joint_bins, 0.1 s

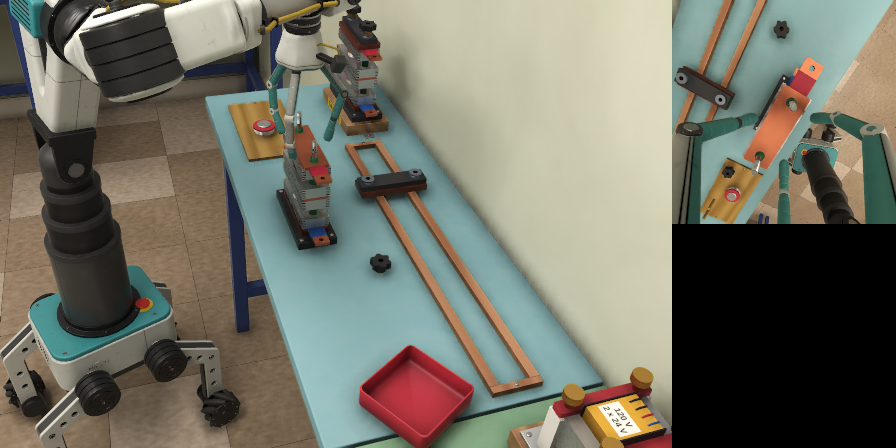R joints 48 119 -32 124 -66 88 36, 303 -419 188, 0 0 -100, -94 34 0, 84, tips 0 -48 199, 42 25 200, -42 24 199. Torso joints 249. Camera -305 -1292 828, 49 62 -61, 80 -60 4

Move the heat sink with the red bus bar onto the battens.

128 128 125 129 126 126 128 123 128 128 128 128 128 128 128 128 128 128
